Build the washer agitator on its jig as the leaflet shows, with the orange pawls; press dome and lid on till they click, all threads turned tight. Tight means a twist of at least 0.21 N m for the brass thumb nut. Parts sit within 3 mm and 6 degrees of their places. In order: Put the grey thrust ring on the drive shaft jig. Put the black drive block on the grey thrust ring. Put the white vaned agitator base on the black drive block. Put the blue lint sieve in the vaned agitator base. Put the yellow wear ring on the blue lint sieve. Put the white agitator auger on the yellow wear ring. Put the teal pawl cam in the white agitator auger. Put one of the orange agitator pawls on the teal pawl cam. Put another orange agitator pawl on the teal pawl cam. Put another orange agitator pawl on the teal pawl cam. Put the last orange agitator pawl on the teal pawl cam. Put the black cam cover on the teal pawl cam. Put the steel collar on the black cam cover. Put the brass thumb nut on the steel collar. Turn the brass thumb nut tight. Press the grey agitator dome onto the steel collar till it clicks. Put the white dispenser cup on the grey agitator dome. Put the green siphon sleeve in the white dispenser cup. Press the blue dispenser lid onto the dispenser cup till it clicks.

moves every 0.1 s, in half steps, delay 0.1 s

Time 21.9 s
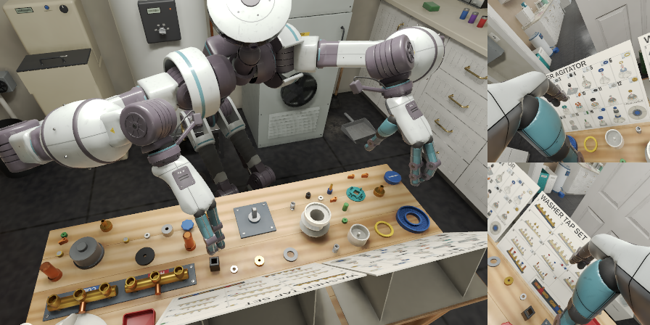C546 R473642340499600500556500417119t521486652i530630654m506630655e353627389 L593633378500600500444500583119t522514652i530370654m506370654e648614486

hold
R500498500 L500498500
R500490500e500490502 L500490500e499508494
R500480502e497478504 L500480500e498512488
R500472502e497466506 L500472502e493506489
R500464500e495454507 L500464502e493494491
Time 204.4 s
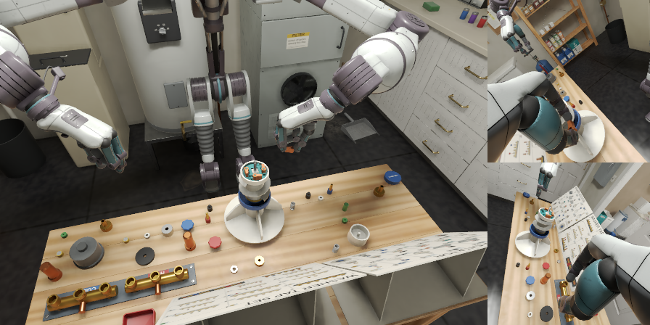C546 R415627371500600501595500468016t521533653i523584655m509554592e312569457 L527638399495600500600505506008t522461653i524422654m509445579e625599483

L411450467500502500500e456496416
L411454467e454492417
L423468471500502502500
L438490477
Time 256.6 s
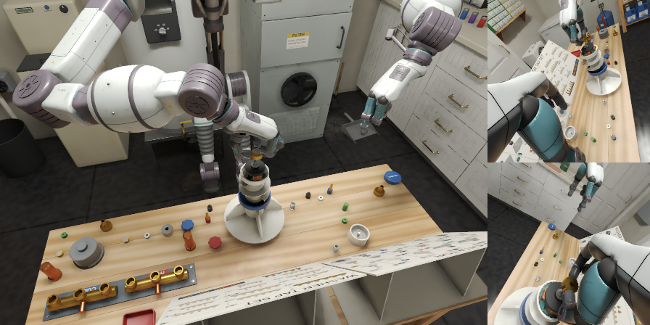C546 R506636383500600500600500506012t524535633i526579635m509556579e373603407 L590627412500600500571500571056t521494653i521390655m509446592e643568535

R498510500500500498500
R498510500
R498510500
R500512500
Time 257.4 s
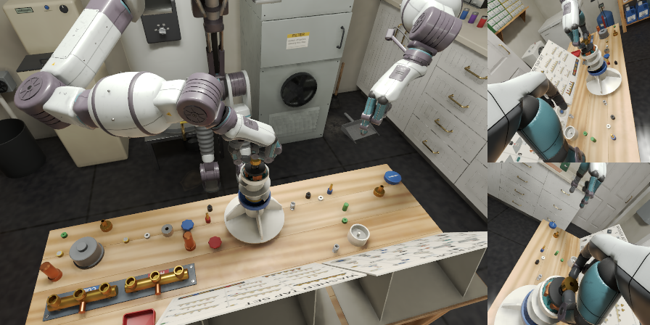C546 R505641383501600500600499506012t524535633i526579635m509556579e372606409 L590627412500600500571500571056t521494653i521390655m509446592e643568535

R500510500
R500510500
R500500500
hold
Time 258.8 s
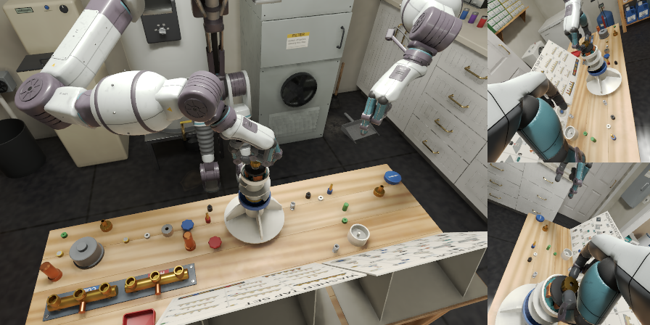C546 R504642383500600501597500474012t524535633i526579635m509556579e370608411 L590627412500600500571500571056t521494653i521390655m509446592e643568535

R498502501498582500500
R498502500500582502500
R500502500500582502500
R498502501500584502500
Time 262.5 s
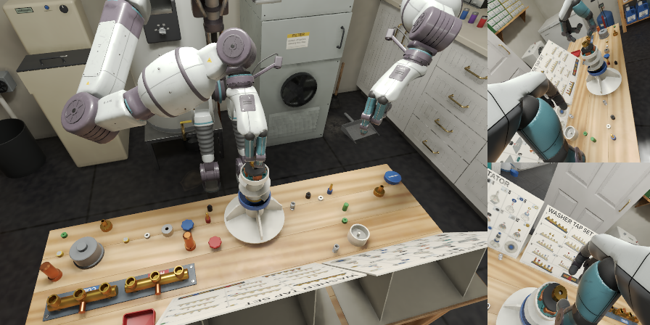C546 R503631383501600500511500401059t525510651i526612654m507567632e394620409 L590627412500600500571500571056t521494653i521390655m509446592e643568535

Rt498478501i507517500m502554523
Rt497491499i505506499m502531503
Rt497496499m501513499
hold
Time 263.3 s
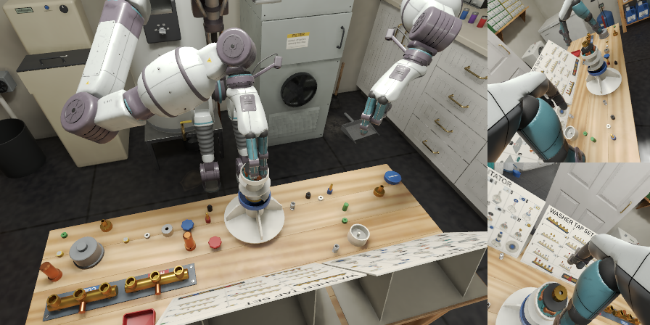C546 R504631384500600500517500401112t522490653i533623656m509623654e393620409 L590627412500600500571500571056t521494653i521390655m509446592e643568535

R501502502500450500500t500511500i500493498m500489500e444478503
R498500501500440498500t500511500i500493499m500490500
R496500501500436498500t500511500i500492500m500489500
R498500500500436498500t500511500i500490500m500489500
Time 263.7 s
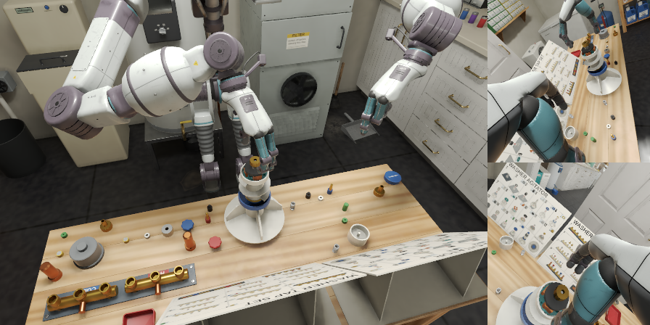C546 R504631384498600499555500416087t522504653i533613655m509610654e381615409 L590627412500600500571500571056t521494653i521390655m509446592e643568535

R500500500501438496500t500511500i500489500m500489500
R500498498501438496500t500511500i500489500m500489500
R499498498500438498500t500510500i500489500m500489500
R499498498502438499500t500510500i500489500m500488500
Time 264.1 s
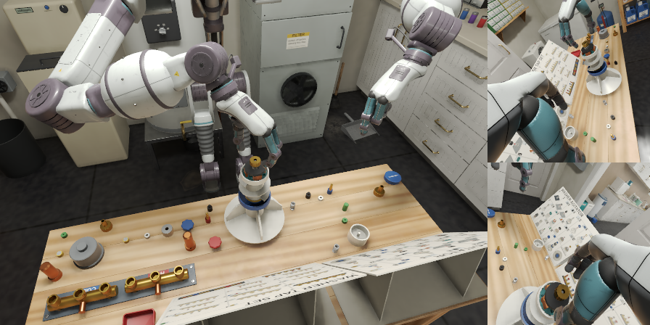C546 R504631384499600498586500450060t522517653i533599655m509596654e373610410 L590627412500600500571500571056t521494653i521390655m509446592e643568535

R499500498502436499500t500509500i500489500m500488500
R499500498502436499500t500509500i500489500m500495500
R500500498502438499500t500509500i500495500m500496500
R500500498502438499500t500503500i500495500
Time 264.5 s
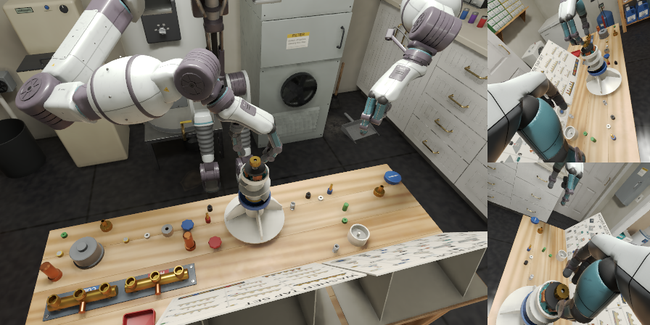C546 R504631384499600499600501494038t522528653i533587655m509586654e372606408 L590627412500600500571500571056t521494653i521390655m509446592e643568535

R500500498500438498500t500503500
R500500498500438500500m500499500
R502500499502436500500t500510498i500495499m500495499
R502500499502436500500t500502500i501500500m500499500
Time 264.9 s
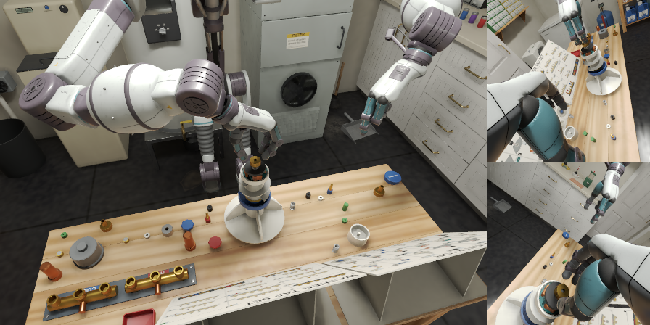C546 R504631384500600499594500534033t522531653i533584655m509584654e377605406 L590627412500600500571500571056t521494653i521390655m509446592e643568535

R502500499500438500500i500501500m500501500e551486475
R500500500500438502500t500496501
R500500500501436502500
R502500500501436502500
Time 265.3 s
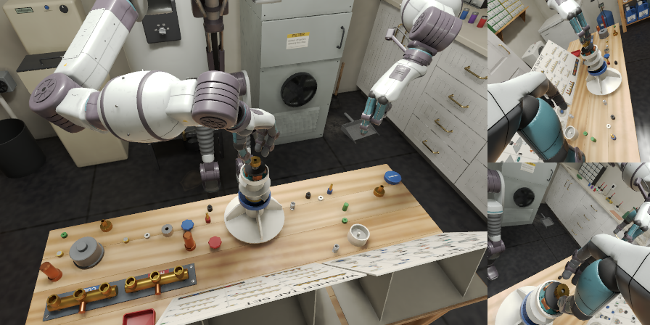C546 R504631384501600499565500576032t521532653i533584655m509584654e390602400 L590627412500600500571500571056t521494653i521390655m509446592e643568535

R502502500500436502500
R502500500500436502500e559474477
R502500500500438502500e551446469
R502498500499444504500e539426466
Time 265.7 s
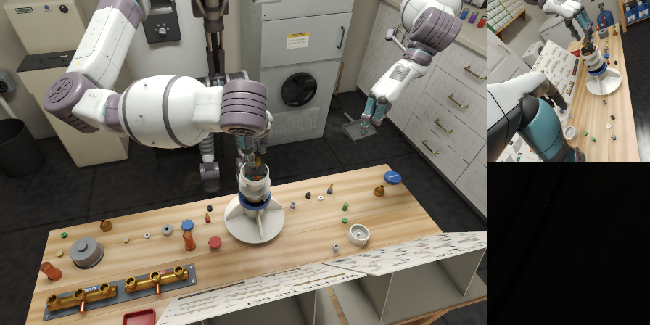C546 R504632384502600500523499597032t521532653i533584655m509584654e401596395 L590627412500600500571500571056t521494653i521390655m509446592e643568535

R500500500499456504500e531432474
R500504500500472502500e520454484
R500510500e506472491
R498520500e499490496
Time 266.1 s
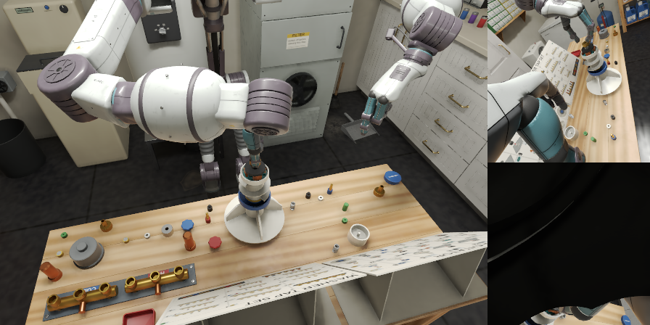C546 R504632384501600500501500600032t521532653i533584655m509584654e405587391 L590627412500600500571500571056t521494653i521390655m509446592e643568535

R499518498
R500516498
R502516500
R501512502
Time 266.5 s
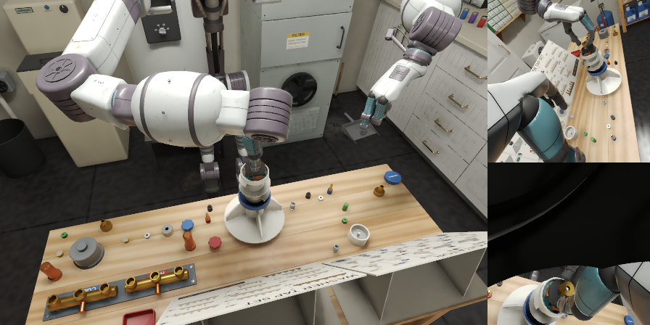C546 R504637383500600500501500600032t521532653i533584655m509584654e405587391 L590627412500600500571500571056t521494653i521390655m509446592e643568535

hold
hold
hold
R498500500t500505500i500497500m500497500
R498500500500502500500t500506500i500495500m500495500
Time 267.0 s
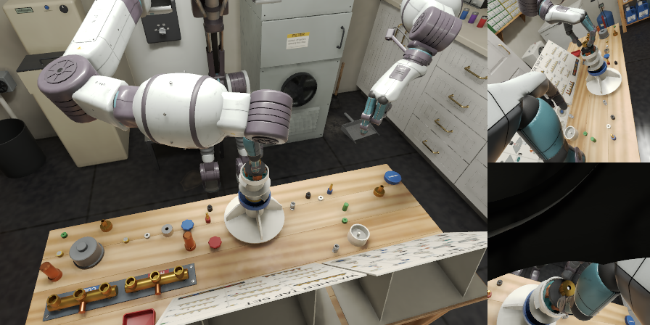C546 R504637384500600500501500600032t521532653i533584655m509584654e405587391 L590627412500600500571500571056t521494653i521390655m509446592e643568535

R500500500500520500500t500506500
R500500500500542500500t500505500i500495500m500495500
R498500500500570500500t500501500i500499500m500499500e433510515
R496500499500592498500t501507498i500497499m500497499
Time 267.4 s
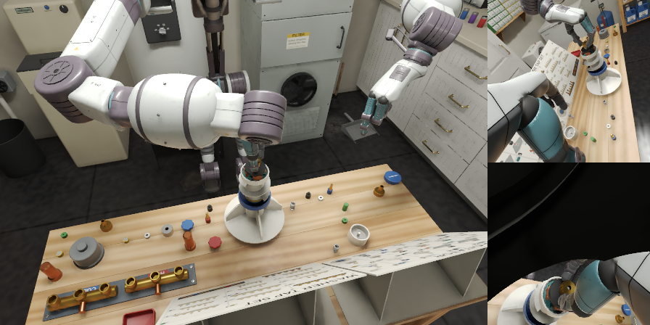C546 R504637384500600499522501597023t521536654i534580655m509580655e397588393 L590627412500600500571500571056t521494653i521390655m509446592e643568535

R496500499502600499500t502513496i499495498m500495497e398510531
R498498501503602497500t502517495i499493498m499493497
R500498502501598496500t502514496
R500498502499592496500t502514496i499492498m499492497
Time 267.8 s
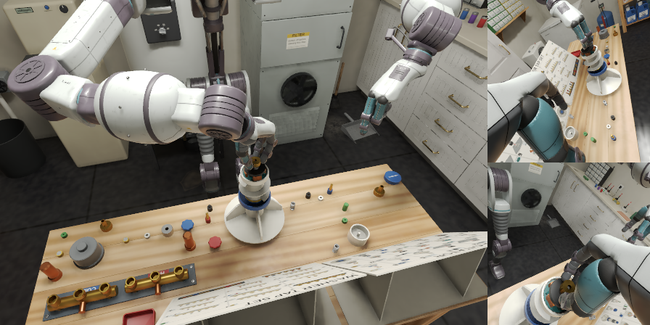C546 R504637383499600500582501558020t521539653i534579654m509580654e378590399 L590627412500600500571500571056t521494653i521390655m509446592e643568535

R500498502499586498500e432488525
R499498504500580498500e449500525
R500498502501576496500
R500498502499576498500
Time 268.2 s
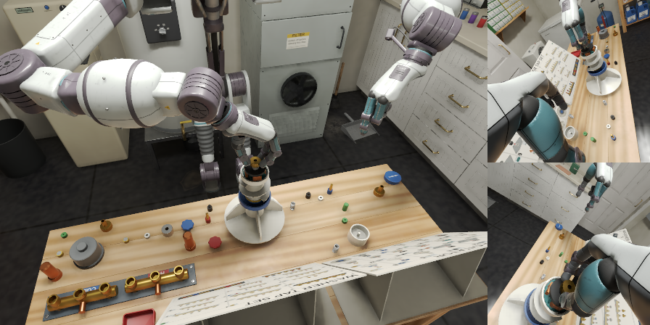C546 R504637384499600501600501500019t521539653i534579654m508579654e367589404 L590627412500600500571500571056t521494653i521390655m509446592e643568535

R500498502498576500500
R501500502498578500500
R502500500498582500500
R504500501498588500500
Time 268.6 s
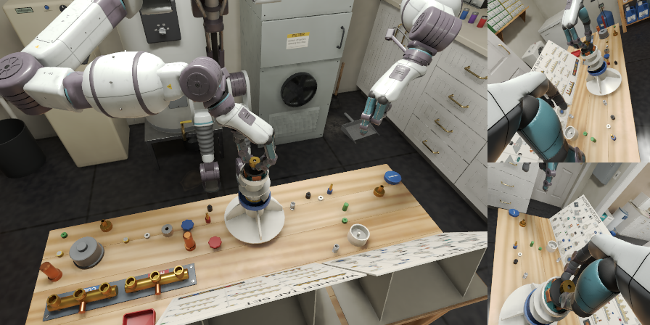C546 R503637384499600501588501452019t521539653i534579654m508579654e367592406 L590627412500600500571500571056t521494653i521390655m509446592e643568535

R502500500498596500500
R502500500498596501500
R502500499499582504500
R504500501499560504500
